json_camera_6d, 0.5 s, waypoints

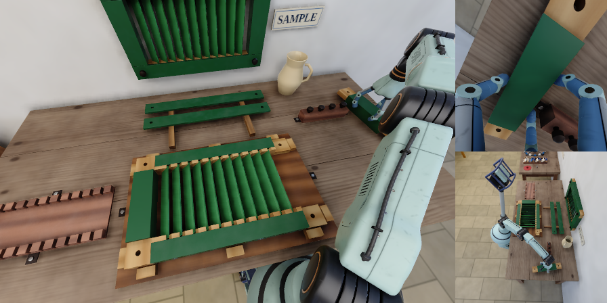R 588 -175 705, 0 55 83, -94 29 -19, 81, tips 0 -49 147, 41 24 146, -42 24 147. Base. Head -11 56. Camera 517, 0 -56 -83
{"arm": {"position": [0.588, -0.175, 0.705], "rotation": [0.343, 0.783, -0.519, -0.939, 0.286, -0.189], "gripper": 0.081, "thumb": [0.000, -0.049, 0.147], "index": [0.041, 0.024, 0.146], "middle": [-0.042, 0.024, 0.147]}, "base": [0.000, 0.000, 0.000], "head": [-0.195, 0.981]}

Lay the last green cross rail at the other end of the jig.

{"arm": {"position": [0.588, -0.175, 0.705], "rotation": [0.343, 0.783, -0.519, -0.939, 0.286, -0.189], "gripper": 0.084, "thumb": [0.000, -0.057, 0.147], "index": [0.042, 0.024, 0.146], "middle": [-0.040, 0.022, 0.147]}, "base": [0.000, 0.000, 0.000], "head": [-0.196, 0.981]}
